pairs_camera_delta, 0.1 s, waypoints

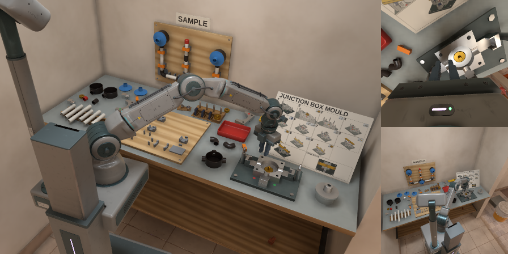R 326 108 1458, -2 81 59, 61 48 -63, 19. Base. Camera 1868, 4 -81 -58

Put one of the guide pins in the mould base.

position x=-40 y=-36 z=+48 rotation rx=+1.0 ry=-2.1 rz=-3.1 | base forward=+0 left=+0 turn_left=+0.0
